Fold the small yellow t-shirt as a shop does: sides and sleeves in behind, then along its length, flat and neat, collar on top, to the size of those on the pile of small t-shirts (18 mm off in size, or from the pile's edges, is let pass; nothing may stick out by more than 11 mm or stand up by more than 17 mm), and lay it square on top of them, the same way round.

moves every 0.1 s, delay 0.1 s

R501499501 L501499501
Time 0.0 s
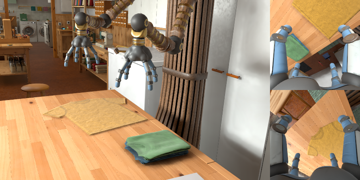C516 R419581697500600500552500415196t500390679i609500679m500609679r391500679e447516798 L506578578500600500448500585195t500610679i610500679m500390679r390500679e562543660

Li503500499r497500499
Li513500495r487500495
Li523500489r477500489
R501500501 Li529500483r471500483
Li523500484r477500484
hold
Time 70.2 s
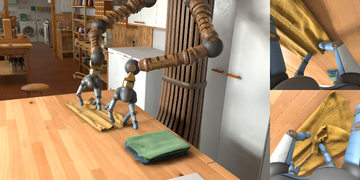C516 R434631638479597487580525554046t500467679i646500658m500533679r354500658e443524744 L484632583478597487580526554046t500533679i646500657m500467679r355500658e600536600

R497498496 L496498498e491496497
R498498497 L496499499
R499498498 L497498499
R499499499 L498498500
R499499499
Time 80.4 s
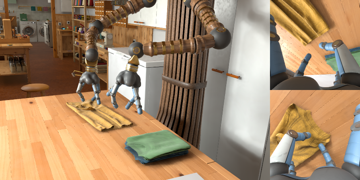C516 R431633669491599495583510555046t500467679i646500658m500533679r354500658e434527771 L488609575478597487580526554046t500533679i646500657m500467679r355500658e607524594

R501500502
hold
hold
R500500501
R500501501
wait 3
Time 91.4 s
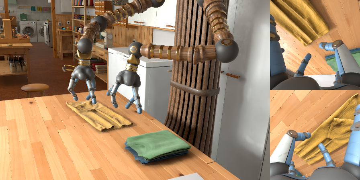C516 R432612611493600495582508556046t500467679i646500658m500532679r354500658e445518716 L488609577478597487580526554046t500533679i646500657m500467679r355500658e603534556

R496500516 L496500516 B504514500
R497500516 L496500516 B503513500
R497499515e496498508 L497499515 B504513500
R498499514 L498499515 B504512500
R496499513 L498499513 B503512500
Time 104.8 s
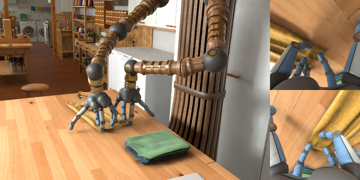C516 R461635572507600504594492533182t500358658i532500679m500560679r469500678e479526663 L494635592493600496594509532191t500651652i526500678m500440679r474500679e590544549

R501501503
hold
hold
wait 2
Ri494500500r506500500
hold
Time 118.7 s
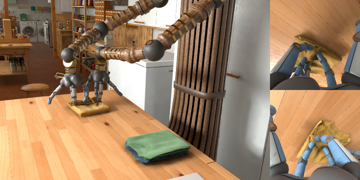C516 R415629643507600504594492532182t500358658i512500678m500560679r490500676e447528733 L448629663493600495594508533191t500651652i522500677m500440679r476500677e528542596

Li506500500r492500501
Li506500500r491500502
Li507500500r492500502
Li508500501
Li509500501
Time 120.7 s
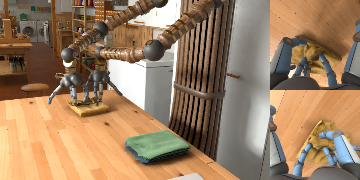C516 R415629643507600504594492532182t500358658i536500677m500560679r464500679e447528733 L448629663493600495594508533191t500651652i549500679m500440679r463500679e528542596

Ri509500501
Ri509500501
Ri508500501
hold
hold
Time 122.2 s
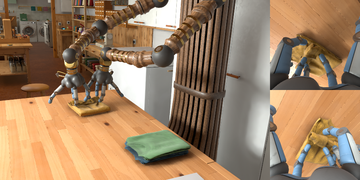C516 R417626641502597523595491530182t500358658i550500679m500560679r463500679e446524719 L450627661478597509592517535191t500651652i549500679m500440679r463500679e541548584

R503498498509500503500 L503499499507500506500
R503499498509500503500 L503499498507499506500
R502500499507500503500 L503500499505499506500
R502500500506500502500 L502500500504500505500
R501501502 L500501502
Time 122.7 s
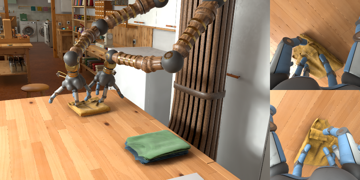C516 R417626641498593536595491529182t500358658i550500679m500560679r463500679e448523708 L450627661469593518590523538191t500651652i549500679m500440679r463500679e552554580

R500502503 L499503503
R498503504 L498504504
R498502505 L498503505
R499501505 L499501505
R499500505e499497498 L499499505
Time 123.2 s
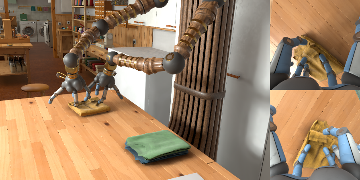C516 R416627643498593537595491529182t500358658i550500679m500560679r463500679e448523709 L449628663468593520590523538191t500651652i549500679m500440679r463500679e551555582

R498499506 L498499505
R497498506 L497499506
R497499507 L497499506e493497503
R497499506 L498499506e493497502
R498498505 L498498505e494497503
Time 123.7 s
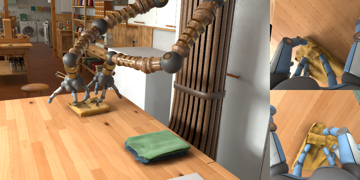C516 R414627646498593537595491529182t500358658i550500679m500560679r463500679e447522712 L447628666468593520590523538191t500651652i549500679m500440679r463500679e548554584

R499496504 L499497505e495498503
R499495504 L499495504e496498502
R499494504 L499495504e496498502
R499494505 L499494504e495497502
R499494505 L499495504e495497502
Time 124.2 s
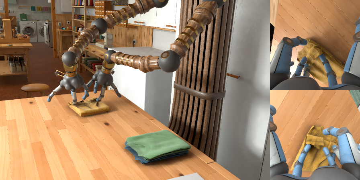C516 R413625648497593537595491529182t500358658i550500679m500560679r463500679e446521714 L446626669468593520590523538191t500651652i549500679m500440679r463500679e545553585

R499495505 L498495505e495497502
R499495504 L498495505e495497503
R499496504 L499496504e496498502
R499497504 L499497503e496498502
Le497498501
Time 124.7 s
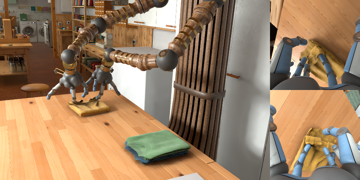C516 R411623651497593537595491529182t500358658i550500679m500560679r463500679e445520717 L444624671468593520590523538191t500651652i549500679m500440679r463500679e543552586

R501498501 L500498501
L501499500
R501499500
hold
hold
L501499500
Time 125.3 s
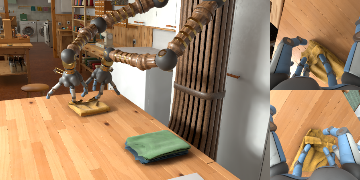C516 R411623651498593537595491529182t500358658i550500679m500560679r463500679e445520717 L444624672468593520590523538191t500651652i549500679m500440679r463500679e543552586

R501499501 L500499501
R501499503 L499499502
R500499504501500501500 L499500503
R499500505 L498500504
R499500506 L497500505
R499500507 L497500506501500501500
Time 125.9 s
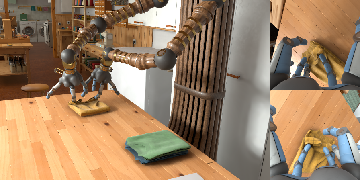C516 R410623653497592538595491529182t500358658i550500679m500560679r463500679e444520719 L442624673468593520590523538191t500651652i549500679m500440679r463500679e541551588

R498499506 L498500506
R498500506 L498500505
R498500506 L497500505
R498500506 L497500506
R498500506 L498500506
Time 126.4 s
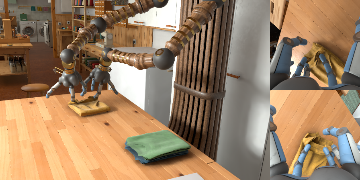C516 R408624657497592538595491529182t500358658i550500679m500560679r463500679e444520722 L440624677467592520589523538191t500651652i549500679m500440679r463500679e539551591

R498501506 L498501505
R498501506 L498501506
R498500506 L498501506
R498500506 L498501505
R498501506 L498501506e492495505
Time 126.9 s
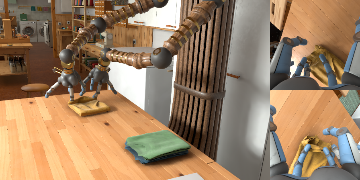C516 R406624660497592538595491529182t500358658i550500679m500560679r463500679e444520724 L438625680467592520589523538191t500651652i549500679m500440679r463500679e537551594

R498501506 L498500506
R497501506 L498500506500500500500
R498501506 L498501506
R499500505 L498501505
R499500504 L499500503
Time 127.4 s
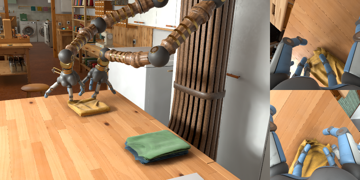C516 R404625663497592538595491529182t500358658i550500679m500560679r463500679e444521726 L436626683467592520589523538191t500651652i549500679m500440679r463500679e534549597

L500500502
R501499501 L501500501
R501499500
hold
hold
hold
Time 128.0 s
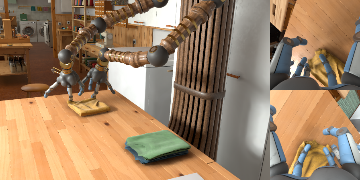C516 R404626664497592538595491529182t500358658i550500679m500560679r463500679e444521727 L435626684467592520589523538191t500651652i549500679m500440679r463500679e533549598

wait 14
R502497500 L501497500
R502494500 L501494500
R501489500 L502489500
R501485500 L502485500
R501482500499501500500e496491503 L501482500499500499500
R501481500498501499500e495490504 L501481499498500498500
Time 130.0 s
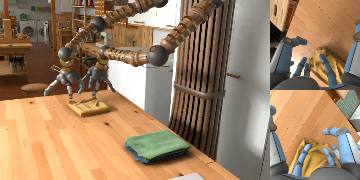C516 R404621664497593538595492529182t500358658i550500679m500560679r463500679e442518729 L436622684468592520589523538191t500651652i549500679m500440679r463500679e532548597

R501482498496500498500 L502481499496500497500
R503483496493499498500 L504483497495500495500
R504483493491500497500 L506483494494500493500e483481504
R505485490491500497500 L508484492493500493500e483481503
R506486486491500497500 L511485489493500493500e487484501
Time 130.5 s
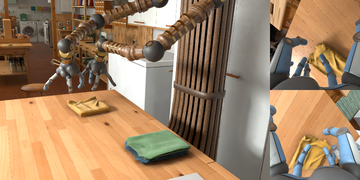C516 R404612662500596527595491529182t500358658i550500679m500560679r463500679e441515737 L437612682476596512591519536191t500651652i549500679m500440679r463500679e525540597

R508487483491500497500 L513487486493500493500
R508488480491500497500 L514487483493501493500
R509490479491499497500 L516489482493501493500
R509492480492499498500 L516491483494500494500
R508494483494500498500 L514494486495500495500
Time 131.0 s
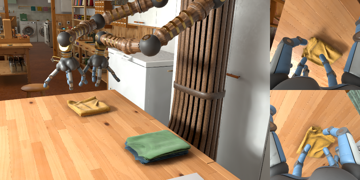C516 R408605650506599509594492532182t500358658i550500679m500560679r463500679e441516740 L445605673489599499594511533191t500651652i549500679m500440679r463500679e523535595

R506496488496500498500 L510497490497500496500
R504498492497500499500 L507498494498500497500e497495499
R503499496 L504499497e496495500
hold
hold
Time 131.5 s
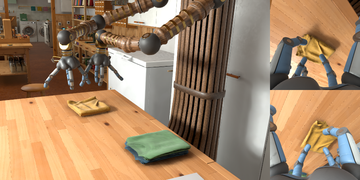C516 R410605646508600505594491532182t500358658i550500679m500560679r463500679e442517739 L448605670493600495594508533191t500651652i549500679m500440679r463500679e522534594

hold
Li494500502r506500501
hold
Lr506500501
Li494500501r508500499
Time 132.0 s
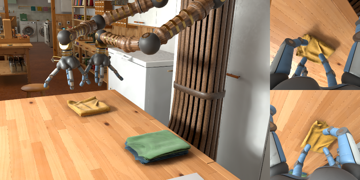C516 R410605646508600505594491532182t500358658i550500679m500560679r463500679e441517739 L448604670493600495594508533191t500651652i544500681m500440679r469500680e522534594

Li494500501r507500499
Li494500501
Li492500500
Li491500499
Li490500498
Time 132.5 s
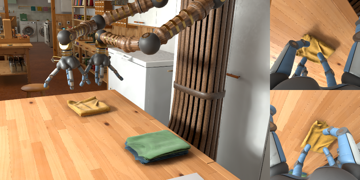C516 R410605646508600505594491532182t500358658i550500679m500560679r463500679e441517739 L448604670493600495594508533191t500651652i535500681m500440679r475500679e522534594

Li490500498
Li493500498
hold
Ri493500501r506500501
Ri494500502
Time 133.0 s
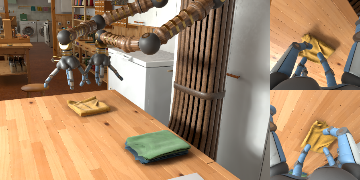C516 R410605646508600505594491532182t500358658i549500679m500560679r464500679e441517739 L448605670493600495594508533191t500651652i525500679m500440679r475500679e522534594

Ri494500501r506500501
Ri494500501r507500500
Ri494500501r507500499
Ri494500501
Ri493500500
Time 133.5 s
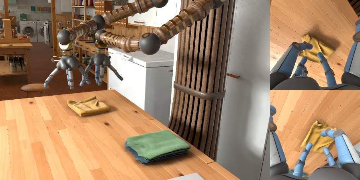C516 R410605646508600505594491532182t500358658i540500681m500560679r474500679e441517739 L448605670493600495594508533191t500651652i525500679m500440679r475500679e522534594

Ri491500499
Ri491500498
Ri491500498
Ri493500498
hold
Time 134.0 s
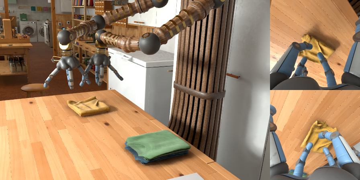C516 R410605646508600505594491532182t500358658i527500679m500560679r475500679e441517739 L448604670493600495594508533191t500651652i525500679m500440679r475500679e522534594

hold
R503499498 L503499498
R505499495 L504499495500500501500
R507499490501500501500 L507500491501500501500
R510500486e499497482 L509500486501500501500
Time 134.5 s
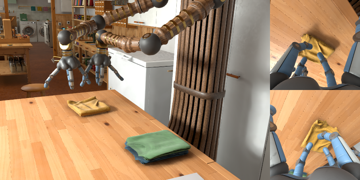C516 R411605644507600505594492532182t500358658i525500679m500560679r475500679e442517737 L450605668492600496594509533191t500651652i525500679m500440679r475500679e524535592

R513501482502500501500 L511501481501500502500
R515502478503500501500 L514502479502500502500
R516504476503500501500 L516504478502500502500
R516505476503500501500 L515505476502500502500e521507477
R516506477503500501500 L514507477502500502500e521506478
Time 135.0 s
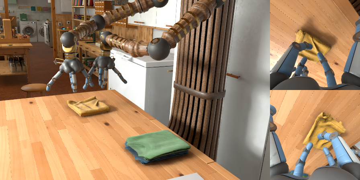C516 R419607631506599511594491532182t500358658i525500679m500560679r475500679e442517724 L457607655488599500594512533191t500651652i525500679m500440679r475500679e535539580

R515507478502500501500 L513508478502500502500
R514508479502500501500 L513509479502500502500
R514509480503500502500 L512510480502500502500
R513510481503500502500e508500469 L511510481502500502500
R512511482502500501500 L510511482502499502500
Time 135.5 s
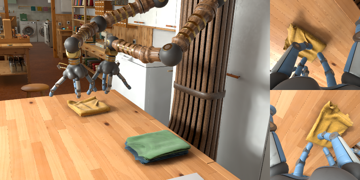C516 R425612621504599516595491531182t500358658i525500679m500560679r475500679e446518709 L462612645484599503593514534191t500651652i525500679m500440679r475500679e548544570

R511511484502500501500 L509512484502500502500
R511512486503500501500 L508513486502500502500e517504490
R510514488 L507515487
R510517490 L506516488
R509519492 L505518490
